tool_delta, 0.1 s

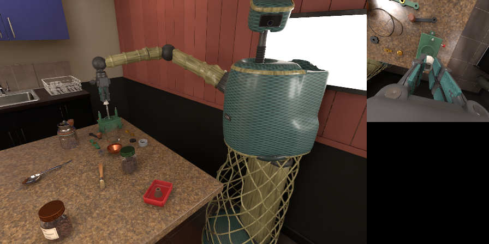R -536 407 1291, 0 100 -1, -66 0 75, 18. Base. Camera 637, 0 41 91, 100 0 0

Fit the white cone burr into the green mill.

R500500509500500512482 B500500500
